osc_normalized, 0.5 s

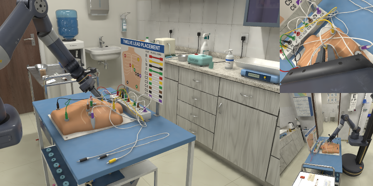R 582 144 127, 52 -32 -79, -53 -85 0, 11. Base. Camera 110 -986 563, 51 80 -32, 84 -54 -1

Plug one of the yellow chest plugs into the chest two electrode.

[-0.157, 0.095, 0.070, 0.000, 0.000, 0.000, 0.99, 0.000, 0.000, 0.000]
